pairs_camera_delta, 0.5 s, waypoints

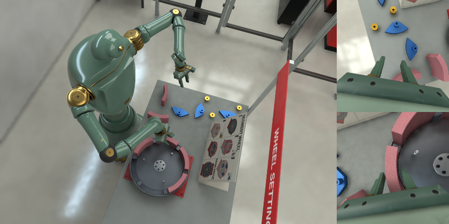R -1 174 1440, 35 51 79, -29 86 -43, 44. L 107 -190 1525, 22 65 73, -69 63 -35, 44. Base. Camera 2307, 6 -44 -90

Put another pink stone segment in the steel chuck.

R: position x=+4 y=-49 z=-54 grip=+16 | L: position x=+1 y=+1 z=+0 | base forward=+0 left=+0 turn_left=+0.0
